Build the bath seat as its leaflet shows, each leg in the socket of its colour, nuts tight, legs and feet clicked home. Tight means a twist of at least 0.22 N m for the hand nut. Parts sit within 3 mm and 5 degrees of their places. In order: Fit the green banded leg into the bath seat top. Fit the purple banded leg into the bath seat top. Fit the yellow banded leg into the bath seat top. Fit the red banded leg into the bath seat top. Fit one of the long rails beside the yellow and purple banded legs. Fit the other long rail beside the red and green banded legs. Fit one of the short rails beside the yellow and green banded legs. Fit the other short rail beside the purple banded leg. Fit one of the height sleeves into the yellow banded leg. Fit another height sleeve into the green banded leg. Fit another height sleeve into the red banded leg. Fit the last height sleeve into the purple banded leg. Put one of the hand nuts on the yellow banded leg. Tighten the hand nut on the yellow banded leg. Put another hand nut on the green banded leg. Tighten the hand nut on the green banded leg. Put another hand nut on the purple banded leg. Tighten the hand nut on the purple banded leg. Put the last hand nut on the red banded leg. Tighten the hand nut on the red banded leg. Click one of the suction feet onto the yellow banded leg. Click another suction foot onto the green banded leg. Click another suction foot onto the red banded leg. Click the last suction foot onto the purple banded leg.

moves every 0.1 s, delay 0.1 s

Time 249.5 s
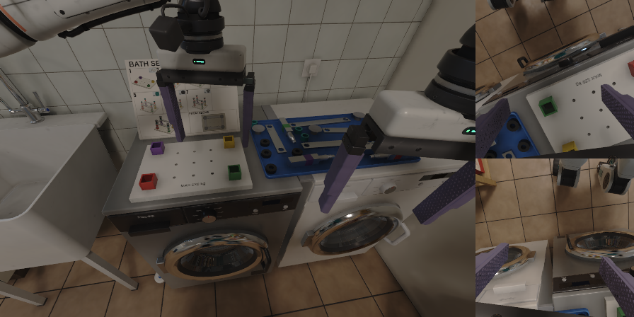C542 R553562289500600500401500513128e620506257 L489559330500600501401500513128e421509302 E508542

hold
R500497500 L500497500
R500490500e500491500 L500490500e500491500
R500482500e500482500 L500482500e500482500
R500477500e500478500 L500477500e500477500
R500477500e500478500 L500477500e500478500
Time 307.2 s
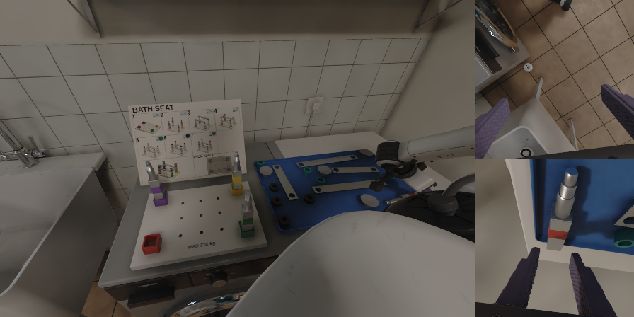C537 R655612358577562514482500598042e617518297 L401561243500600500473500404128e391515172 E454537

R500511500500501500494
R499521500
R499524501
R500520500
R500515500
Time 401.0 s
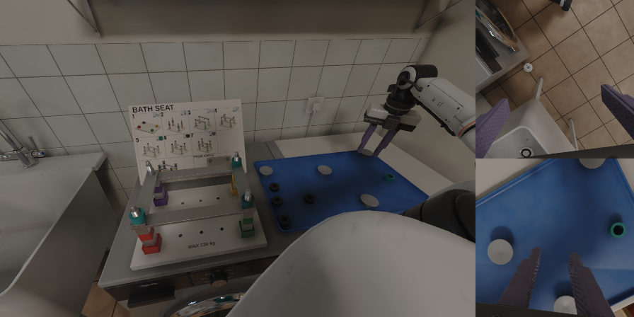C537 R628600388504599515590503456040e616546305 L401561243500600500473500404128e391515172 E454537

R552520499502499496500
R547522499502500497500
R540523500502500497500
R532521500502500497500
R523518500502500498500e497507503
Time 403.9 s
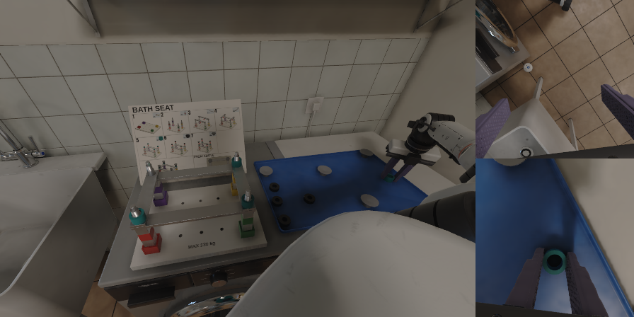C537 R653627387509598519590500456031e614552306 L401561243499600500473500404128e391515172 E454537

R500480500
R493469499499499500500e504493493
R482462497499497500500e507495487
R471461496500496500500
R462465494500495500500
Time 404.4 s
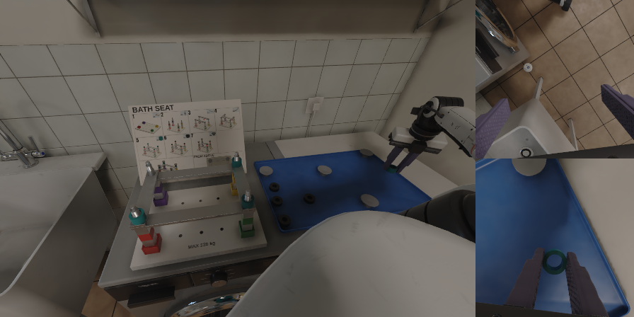C537 R646610386509598519592500460031e618549301 L401561243499600500473500404128e391515172 E454537

R456470494499494501500
R452474493499494501500
R450477493499493501500e502501494
R449479493499492501500e501501496
R448482493500493501500e500499501
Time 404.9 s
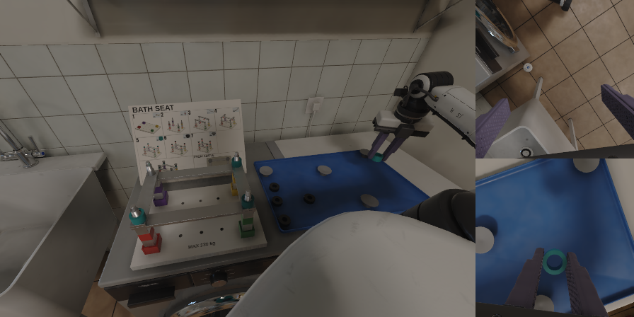C537 R620596382507598520596499471031e620547295 L401561243499600500473500404128e391515172 E454537

R447484492499492501500e499499503
R447485492499491501500e497499508
R447486493499491501500e496500510
R445486493500491501500e495498513
R445487492500491501500e493498516
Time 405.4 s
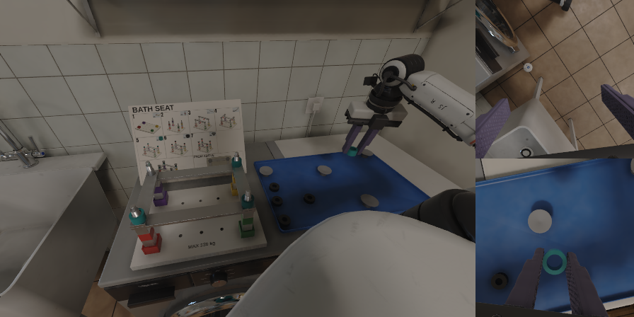C537 R592587378503598521599500487031e619547299 L401561243499600500473500404128e391515172 E454537

R446489492499491501500
R446490493499490501500
R447490493499490500500
R447491492500490500500
R446492492500490501500
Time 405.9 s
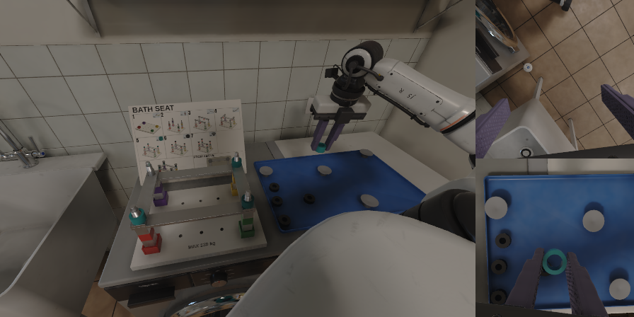C537 R562582374500598521600499505031e613543311 L401561243499600500473500404128e391515172 E454537

R446491493500490501500
R446492492500490501500
R446493492500490501500
R446493492500490500500
R446493493500490500500
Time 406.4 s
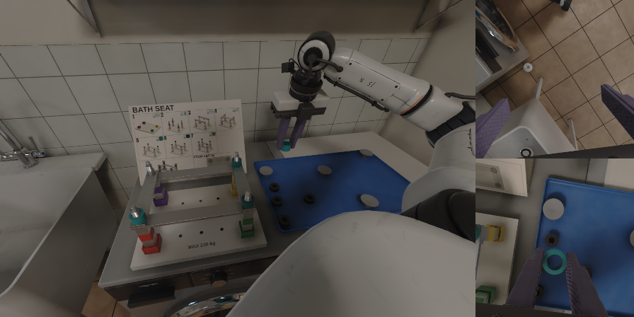C537 R533578369496598521597499523031e600537326 L401561243499600500473500404128e391515172 E454537

R446494492499490501500
R446495492499491501500
R446495493500491501500e462486521
R446495493501491501500
R446495492501491501500
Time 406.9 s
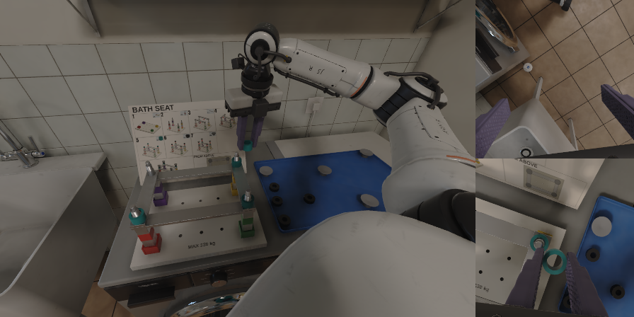C537 R503574365492598519592500540031e579530339 L401561243499600500473500404128e391515172 E454537

R447497492500491500500
R446497492500492500500
R446497492500492501500
R446497492501492501500
R446498492501493501500
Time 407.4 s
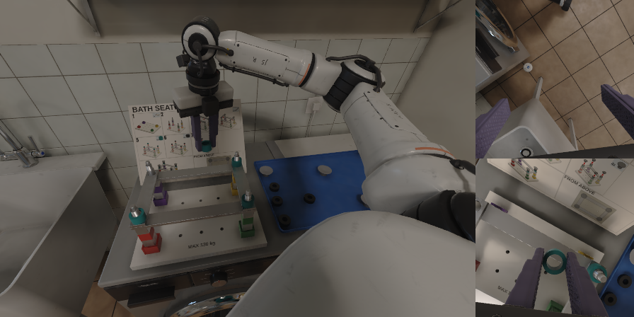C537 R473573361490598517584499554031e553526345 L401561243499600500473500404128e391515172 E454537

R446499492500493501500
R446500493500494501500
R450501493501495501500
R455503494501495501500
R463504495501496501500
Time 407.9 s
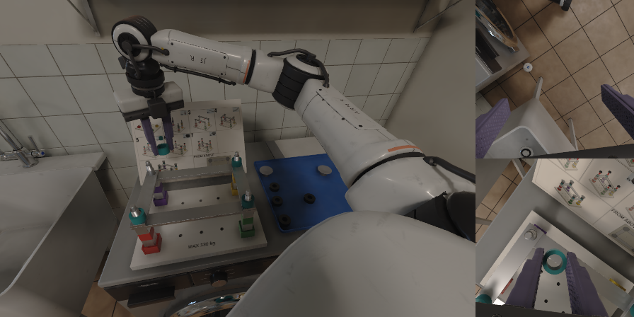C537 R445573356488598516578500563031e527524342 L401561243499600500473500404128e391515172 E454537

R472504496
R482503498500499501500
R492501500500499501500
hold
hold
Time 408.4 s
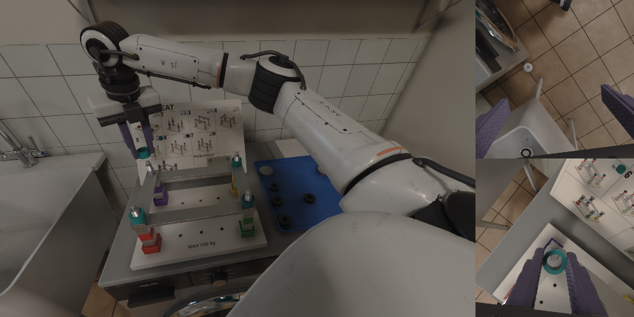C537 R437574355486598516576500565031e519524339 L401561243499600500473500404128e391515172 E454537

hold
R500509500
R500518500
R500521500
R500518500
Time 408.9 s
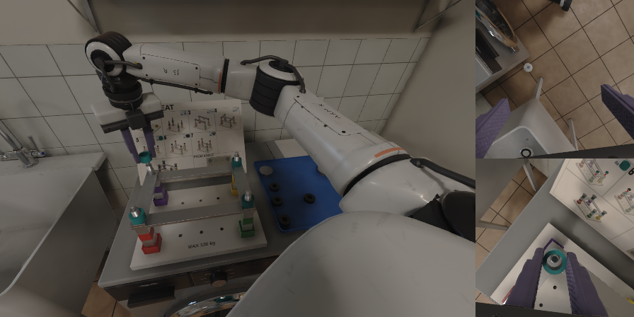C537 R436580355486598516576500565031e520527340 L401561243500600500473500404128e391515172 E454537

R501515500
R500513500
R500511500
R500509500e502501501
R500510500e502502501
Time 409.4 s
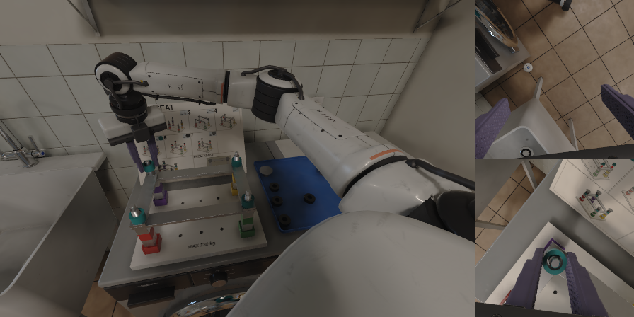C537 R437588355486598516576500565031e521530341 L401561243500600500473500404128e391515172 E454537

R500511500e500502500
R500510500e499503500
R499505500
hold
hold
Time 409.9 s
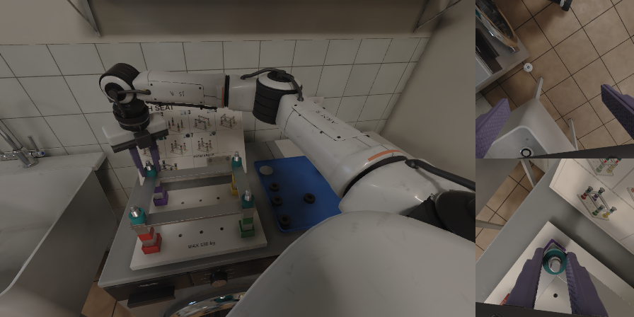C537 R437591355486598516576500565031e521531341 L401560243499600500473500404128e391515172 E454537

hold
R500500500500500500514
hold
hold
hold
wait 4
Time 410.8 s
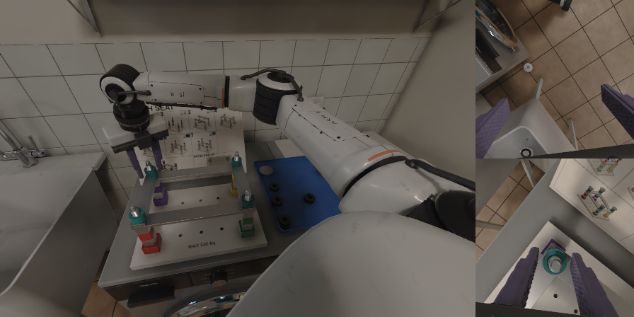C537 R437591355486598516576500565045e521531341 L401560243500600500473500404128e391515172 E454537

R500498500
R500487500
R500474500
R501462500500499500500
R506456501500498500500
R520459504499496499500
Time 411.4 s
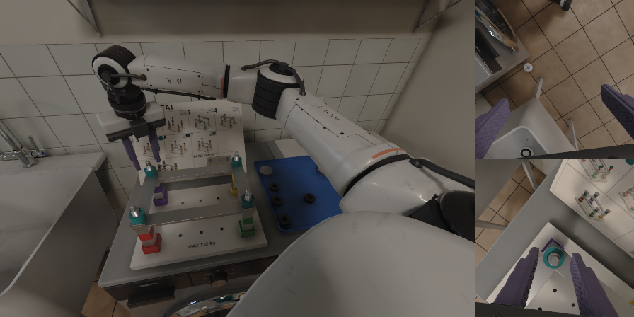C537 R437578355486598516575500566045e521524340 L401560243500600500473500404128e391515172 E454537

R535467506498493498500
R545477508498491498500
R549485509499491498500
R551492509498490498500
R552496509498489498500
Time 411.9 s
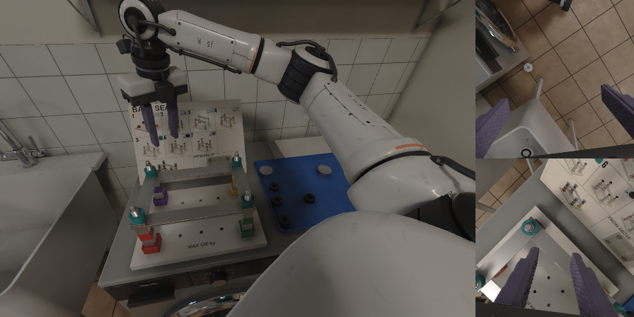C537 R458564359486598512565500576045e541522344 L401560243500600500473500404128e391515172 E454537

R552500509498488497500
R552504510498488497500
R552507509498488497500
R552510509498487497500
R551512509498487496500
